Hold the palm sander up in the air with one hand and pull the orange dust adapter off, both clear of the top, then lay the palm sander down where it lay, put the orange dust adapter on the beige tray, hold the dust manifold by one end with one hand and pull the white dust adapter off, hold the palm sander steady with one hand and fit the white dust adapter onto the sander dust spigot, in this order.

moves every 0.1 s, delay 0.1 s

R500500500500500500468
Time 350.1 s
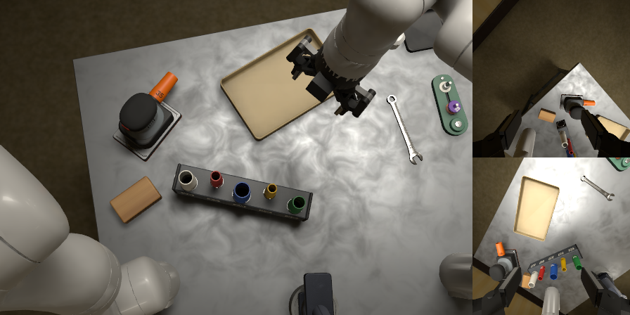C578 R534693319489599499576508436086e599601266 L395681317499600506553496585085e450598255

R500501501500502500500 L501501500500501500500
R499502502499505501500 L504504500500503500500
R498504504498510502500 L508508501501507500500
R497506507497516504500 L513512502501512500500
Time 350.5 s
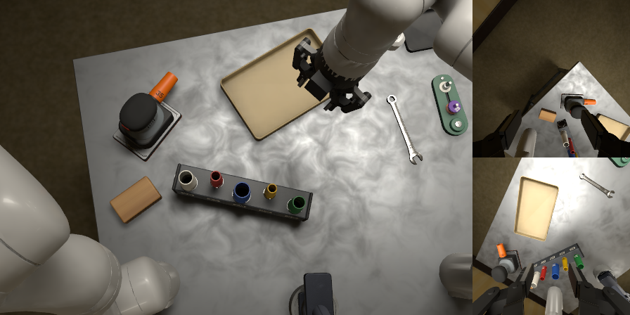C578 R534694319488599499572508431054e599601266 L396683317499600506556495583085e450598254

R495509508495521505500 L517515502501516499500
R494510509493524505500 L519518502502518499500
R494511510493526506500 L521520502503519500500
R495510511493526506500 L522520503503519500500
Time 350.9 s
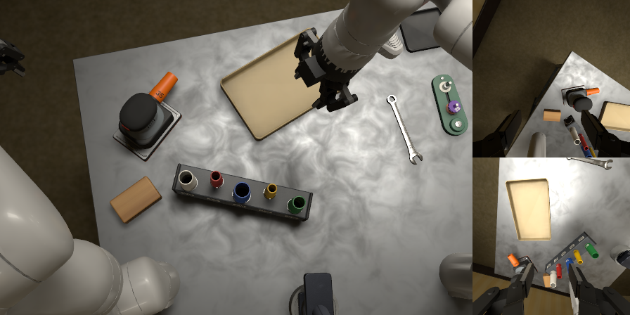C578 R532698323480598496545505411054e598602269 L404690318502600509574493566085e452597252

R494510510491526505500 L521519502502519500500
R494511511491526505500 L520519502502519500500
R495510512491525505500 L521520502503519500500
R494510510490525505500 L521520502503519500500
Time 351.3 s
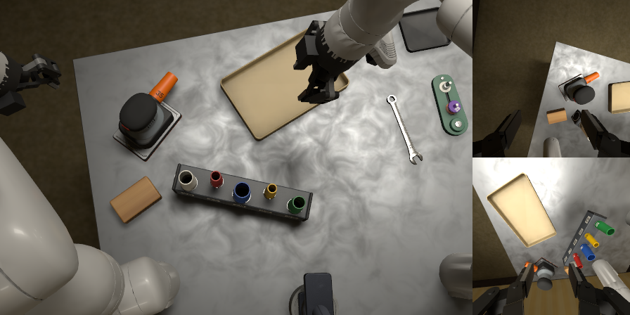C578 R529703328471595493506494400054e597604272 L413699319505599511591491541085e453597249

R495511510489525504500 L521519502504519501500
R494511511489525504500e493505509 L521520502504519501500
R494510510488524505500e493506509 L521520502503519500500
R494510510487524504500 L521520502503519500500
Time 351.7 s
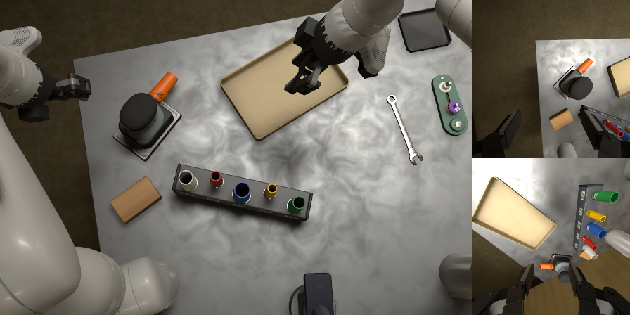C578 R526707333462592490469477408054e594606277 L422708320507599514599491512085e454596247

R495510512487524504500 L521520502504518501500
R494511510486523504500 L521519502504518501500
R495511511486524503500 L521519502504519501500
R494510510485523503500 L521520502504519501500
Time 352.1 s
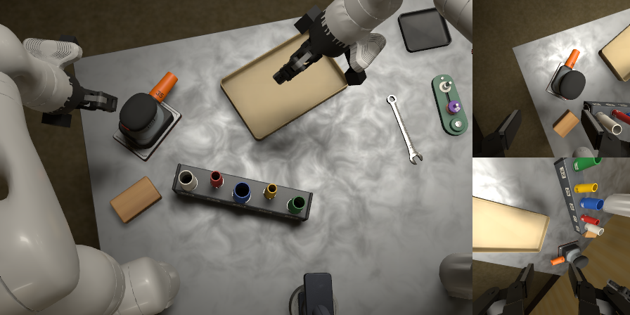C578 R524712337452587486440457432054e592609283 L432717321510598516598492482085e454597248

R494510510484522503500 L521520502504518501500
R495511511484522503500 L521519502505518501500
R494510510485521502500 L519518502505517502500
R496508509486518502500 L517516501504515502500
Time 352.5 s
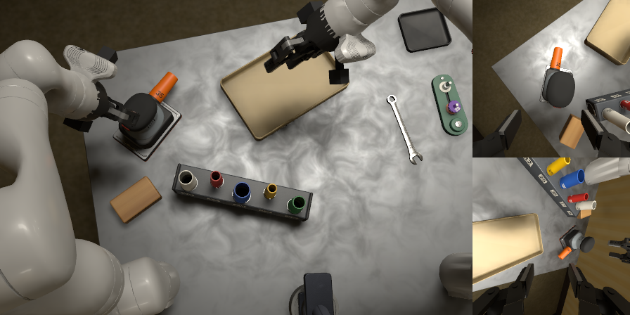C578 R521717342444581484425442469054e590613289 L441726322514597519589496455085e453597251

R496506506489513502500 L513512501503512501500
R498504504493508501500 L508508501502508500500
R499502502496504500500 L504504500501504500500
R500501501499502500500
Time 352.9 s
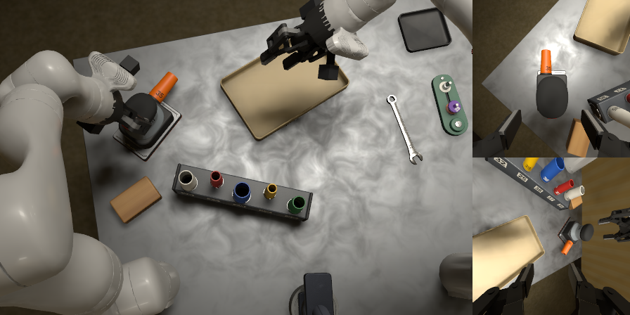C578 R520719344440578482422438492054e588616294 L446731322515597520581500441085e452597254

hold
hold
hold
hold
L501504501
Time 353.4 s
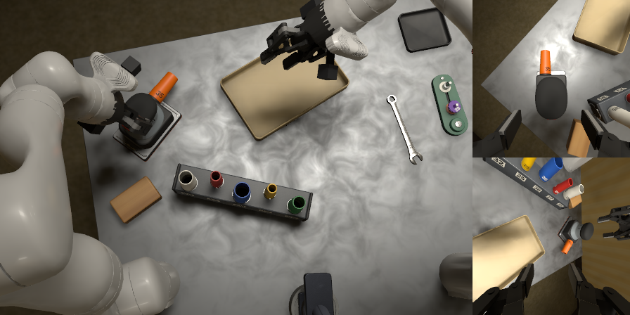C578 R520719344440578483422438493054e588616294 L446731323515597521580500441085e452597254

L502509503
L503516503
L503520504
L504522505
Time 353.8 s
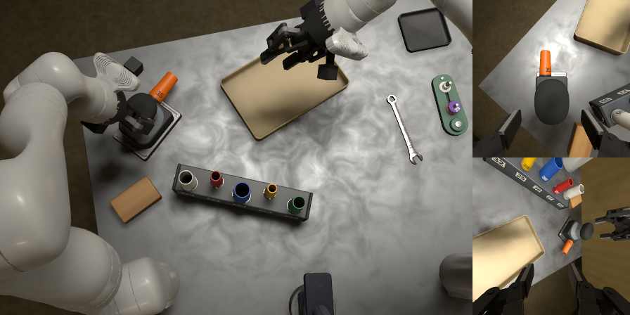C578 R520719344440578483422438493054e588616294 L447735324515597521581500441085e450598258

L504520505
L503518504
L502515503
L502511502
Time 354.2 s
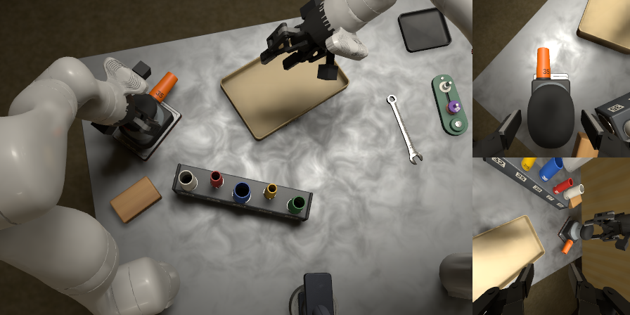C578 R520719344440578483422438492054e588616294 L449744326515597520580500441085e447601268

L501507501501499500460
L500503501501499500460
L501501501500500500460
L501501500500500500460
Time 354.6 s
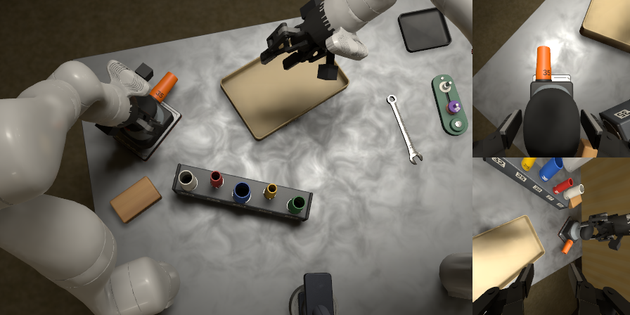C578 R520719344440578483422438492054e588616294 L449748326515597521581500441078e445602271

L500501500500500500460
L500501500500500500490
L500501500500500500490
L500501500500500500490
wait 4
R500502500498502500500 L500491500
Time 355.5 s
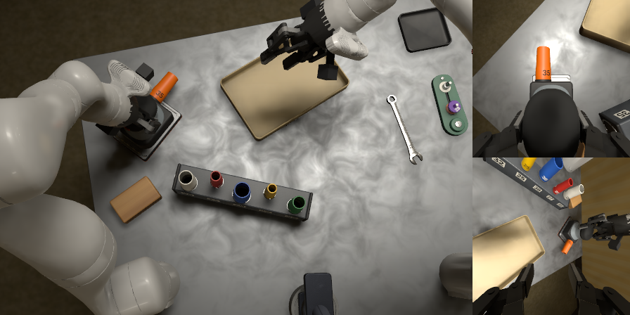C578 R520719344440578483422438492054e588616294 L449748326515597521581500441064e445602271

R500506500496504501500 L503480501500502500500
R500512501493508501500 L512467506501507500500
R498515501490511501500 L520460509501511501500
R494514501488512501500 L529461509501515501500
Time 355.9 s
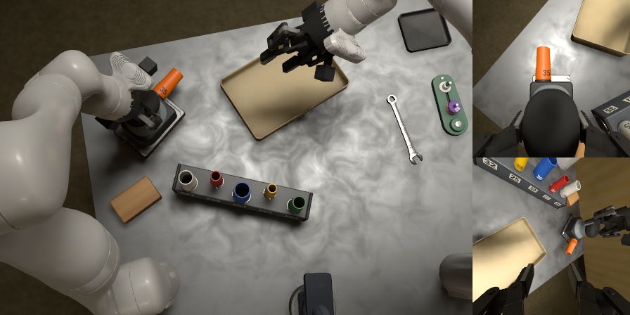C578 R519723345438576482422437505054e588617296 L453739327517597519576499436064e449600266

R490511502487513501500e491511510 L533465510501517500500
R485506504487513501500 L537474511500517499500
R481501505487513501500 L538482512501515499500
R479499505486513501500 L532490509501512500500
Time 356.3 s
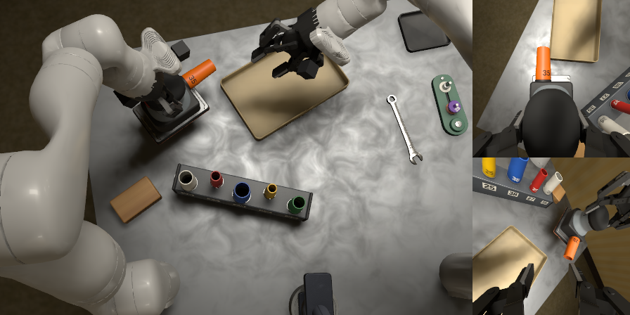C578 R514727346433571480427440532054e585622301 L468727331521597514558499419064e453598260

R479500504486512501500 L521494506501508500500
R479501505486512501500 L510495504501504499500
R480499506486512501500 L503496501
R482502505486512500500
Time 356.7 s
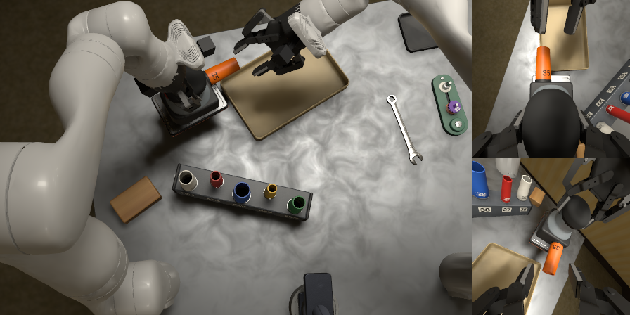C578 R505727348428566478436450558054e581627304 L476726334523597513550500413064e455599262

R486506504486511501500
R492512502486511501500
R497515502487510500500
R499512500490507501500
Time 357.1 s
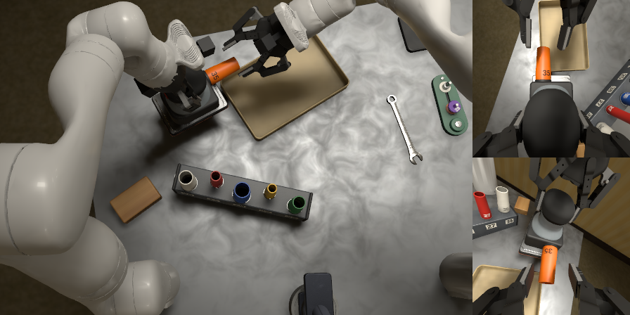C578 R500731350424561477448465578054e579632309 L476726333523597513550500413064e455599262

R499509500494505501500
R501504501497503500500
hold
hold
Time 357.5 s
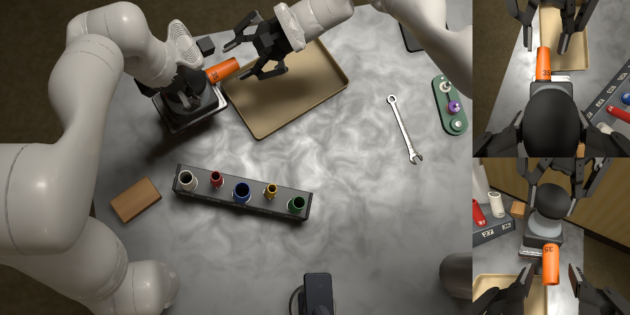C578 R499734349423559476453472584054e579635311 L476726334523597513550500413064e455599262

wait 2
R496504499
R491507497
R487511494500499500500
R486511495e488509500
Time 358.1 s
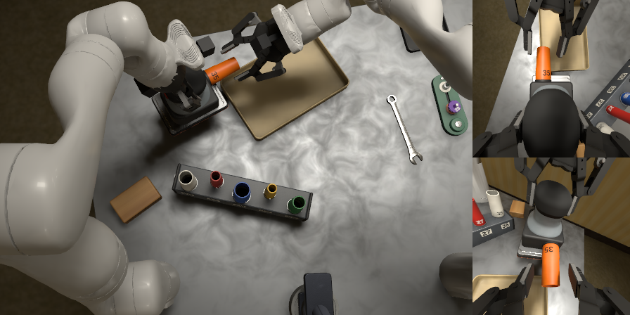C578 R498735349423559476453472584054e577636312 L476726334523597513550500413064e455599262

R487511496
R487509496
R491507498
R493504497500500500460
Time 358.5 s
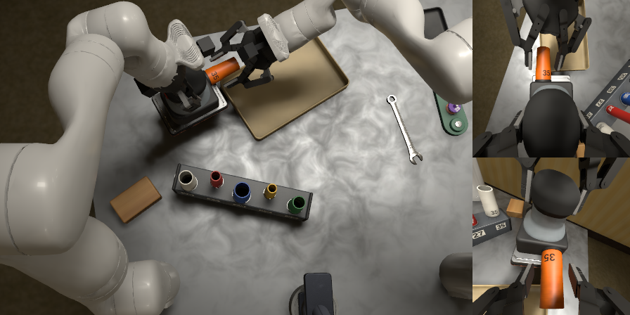C578 R492740347423559476452472583054e573640312 L476726334523597513550500413064e455599262

R497502500500500500460
R499501500500500500460
R500501500
hold
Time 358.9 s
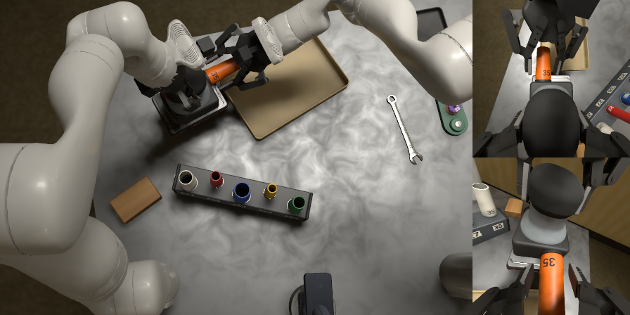C578 R490741346423559476452472583054e572641312 L476726334523597513550500413064e455599262

hold
R500500500500500500460
R500500500500500500490
R500500500500500500490
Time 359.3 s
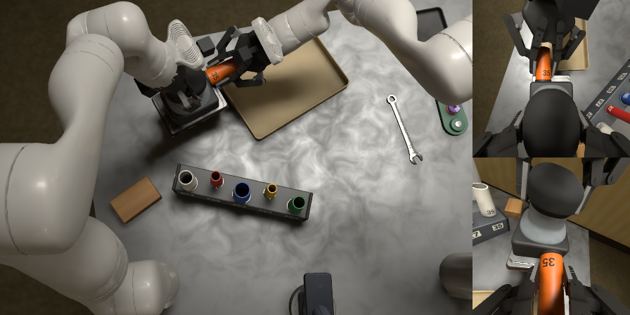C578 R490741346423559476452472583034e572641312 L476726333523597513550500413064e455599262

R500500500500500500490
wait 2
R503502501497500498500 L498496500
R505504503493501495500 L497495500
R507506505488501492500 L497495500501500501500
R508507505486501490500 L496494500
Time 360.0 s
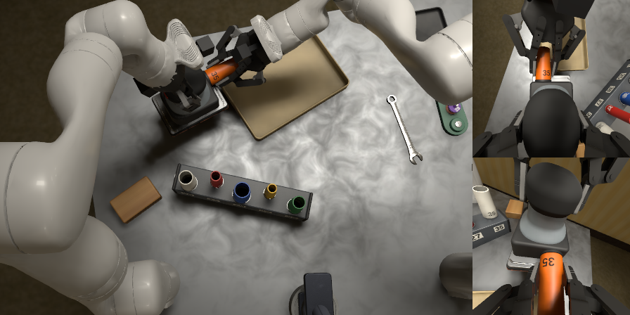C578 R490741346424560473452477585034e571642312 L476725334523596512550499413064e454599262

R508507505485501490500
R508507504485500490500
R508508504485500490500
R507507504485501490500
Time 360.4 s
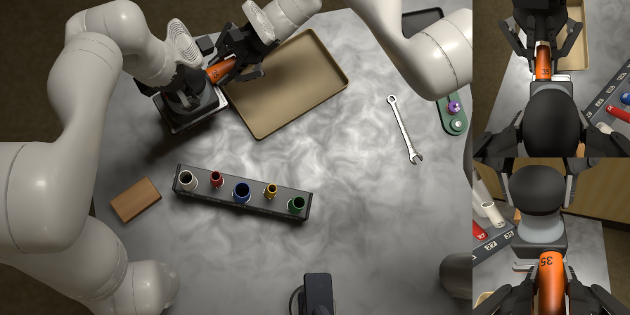C578 R490742347432561460450501587034e569650317 L476725334523597512550499413064e454599262

R507507505484501490500
R508507504486501491500
R508507504494500495500
R508507505503500500500 L497494499
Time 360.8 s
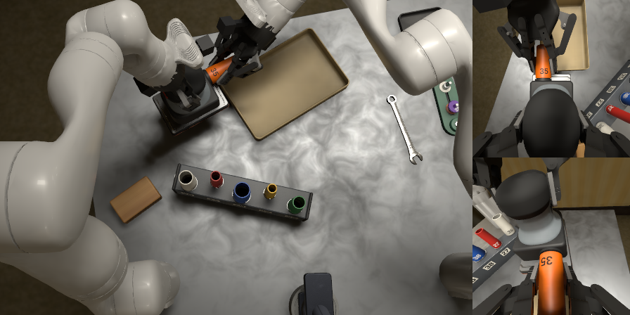C578 R491742347439560448452524584034e568661323 L476725334523597512550499413064e455599263

R507507505510500504500
R507506506514501506500
R507505506515501506500e502474486 L496494499500499500500
R508505506516501506500
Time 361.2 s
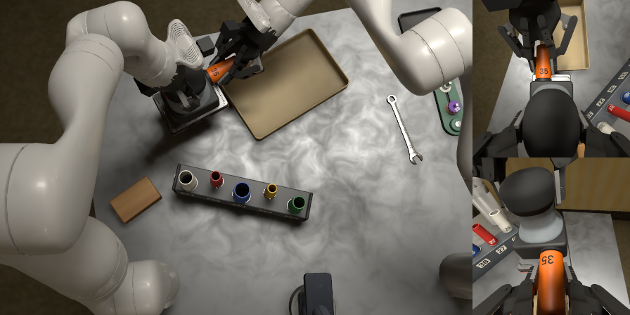C578 R491742347435560454450512586034e569655320 L476725334523596513549500413064e454599262

R508505505516501506500
R508505505516501507500
R508505505516501507500
R508505505514501506500e513484497
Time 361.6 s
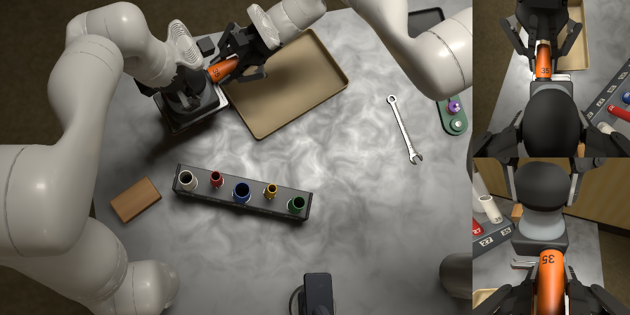C578 R491742347427561468451487586034e571645315 L476725334523596513548501413064e454599262

R508504505506501501500e513492503
R509504505497501496500e507503507
R508504505490500493500
R508505505486500492500
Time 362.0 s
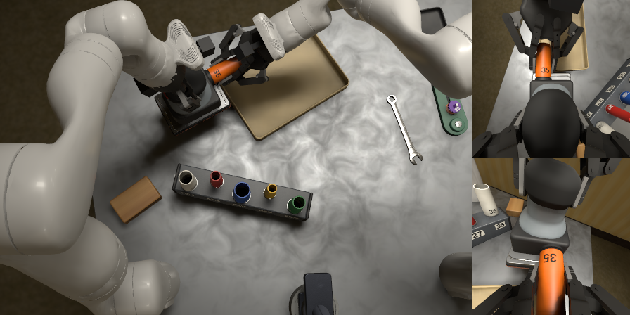C578 R492742348425560473452478585033e575642315 L476725333523596513549500413064e454599262

R508505504486501491500
R508505504486501491500
R507505504485500491500
R507505505484500491500
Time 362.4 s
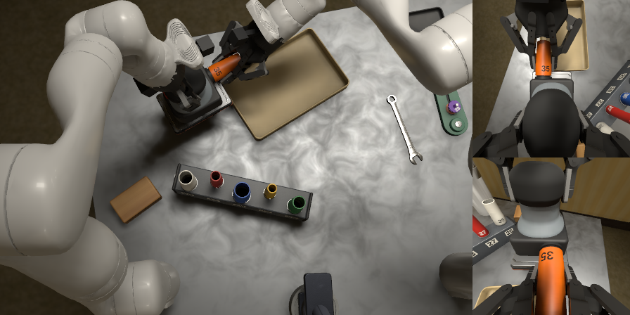C578 R492742348432562461451501587033e572649319 L476725334523596513550500413064e454599262

R508504505485500491500
R509504505486500492500
R511503507491501494500
R513503509
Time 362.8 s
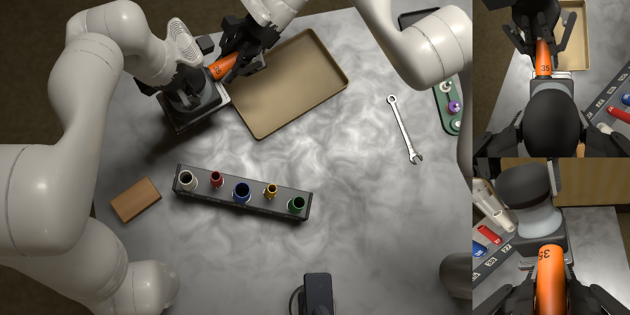C578 R493743348440560448452525584032e571661325 L476725334523597513551500414064e455599262

R512503509498500499500
R511504508498500500490
hold
hold
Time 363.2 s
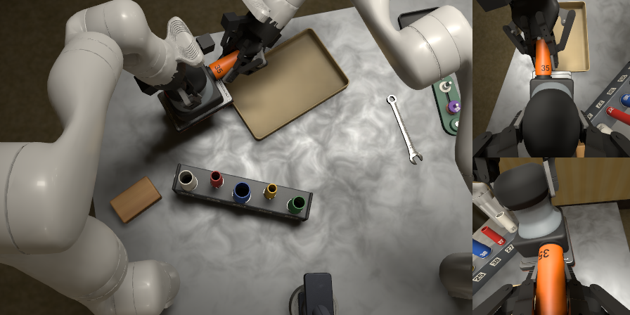C578 R494743348441560447453528584032e571663325 L476725334523596513551500414064e455599262

hold
hold
hold
R503502504502500502500 L495497496
R497501501506500504500 L496497496
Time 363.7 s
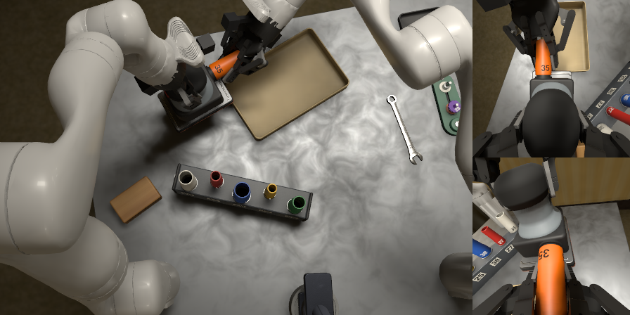C578 R494743348440560447453527584032e571663325 L476725334523596513550500414064e455599262

R498501501511500506500
R501501503515500508500 L498496498
R503500504516500509500 L498496498
R504500504516500509500e506473487
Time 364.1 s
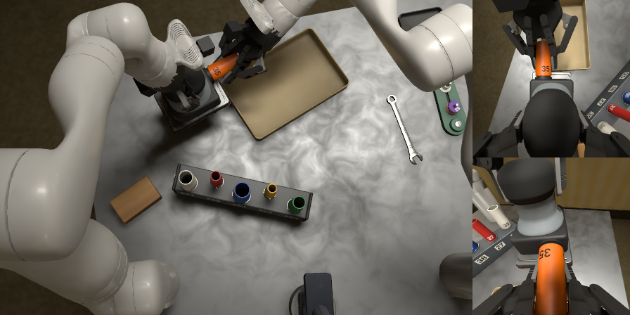C578 R492743348435562456451510587031e571655322 L475725334522597514549501413064e455599261

R504500503516500508500
R504499503516501509500
R504498503516500510500
R504499503515500508500e517483498
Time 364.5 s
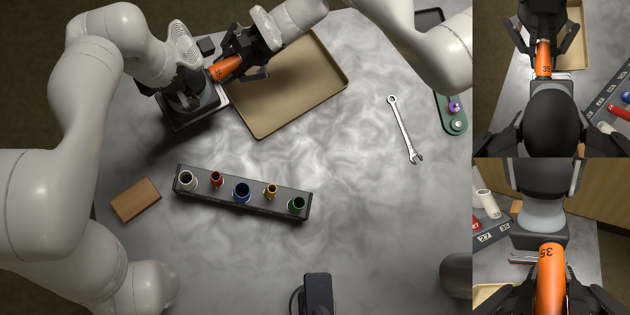C578 R493743348427562470451485586031e573645316 L476725333523596514548501412064e455599261

R505500502506500503500e516492504
R505500501496500498500 L496497501
R504500501490500495500
R504501502486500494500
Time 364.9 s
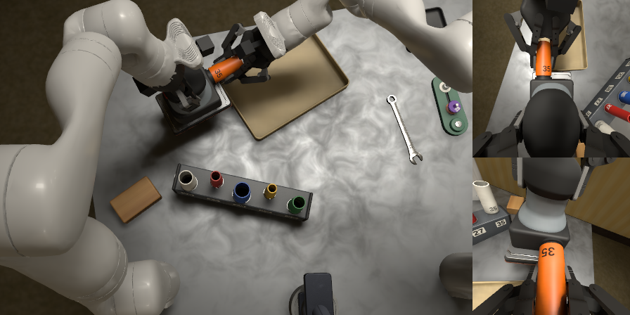C578 R493743348426562473452480585031e578641316 L476725333524596512549499413064e454599262

R504501502484500493500
R504502502483500492500
R504502502484500491500
R504502502484500491500
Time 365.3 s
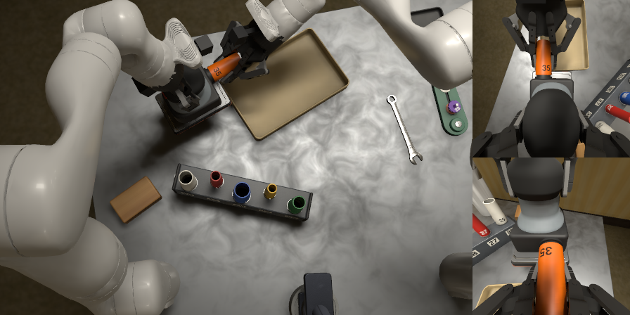C578 R493743348433562459451504587031e575649320 L475725334523597513550499414064e454599262

R504502502484501491500
R504502503485501492500
R504502503494500497500
R504502504503500502500
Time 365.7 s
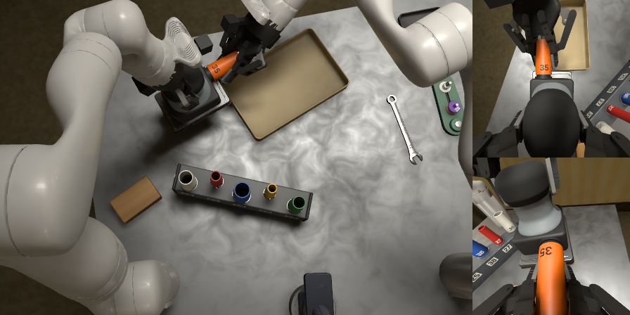C578 R493743348440560448452526584031e572661326 L475725334522597513551500414064e455599262

R504501504510500505500
R504501504514500507500 L499497498
R505500505515500508500
R505500504516500508500
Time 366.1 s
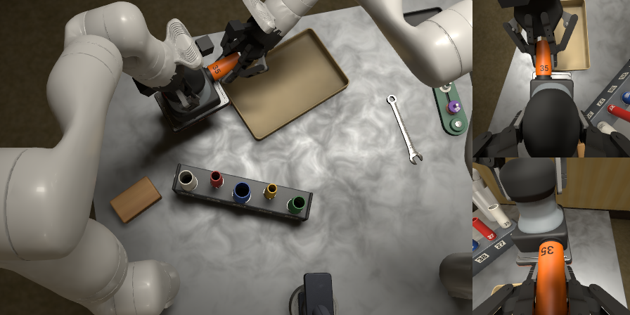C578 R493743348435562456451510587031e574654323 L475725334523596514549501413064e455599261

R504499504516501509500
R504499504516501509500
R505499503516500509500 L497497499
R505499503514500507500
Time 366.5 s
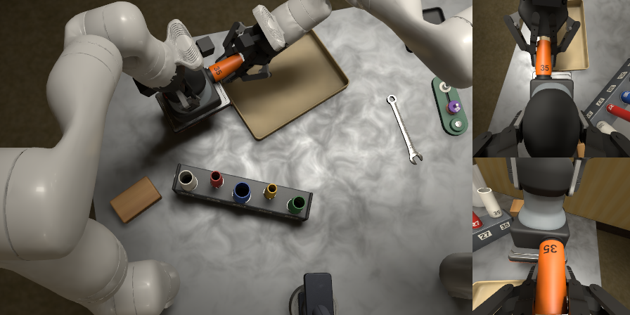C578 R494744349427562470451484586030e578645319 L476725333523596513548501412064e455599261

R505499502505500503500e513493503
R505499502496500499500e508503507 L496497501
R504499502490500496500e500511509
R504501502486500494500e495518510
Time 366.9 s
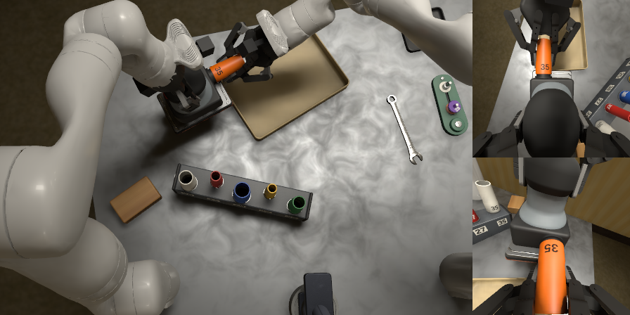C578 R494743349427562472451481585030e581641318 L476725333523596512549499413064e454599261

R505501502484500492500
R506501503484500492500
R508501505489500494500
R510501506
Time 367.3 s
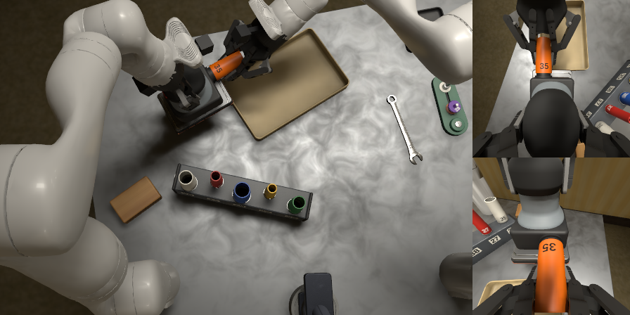C578 R495743349433563460451503587029e578649322 L476725334523596513550499413064e454599262

R510501506
hold
hold
hold
hold
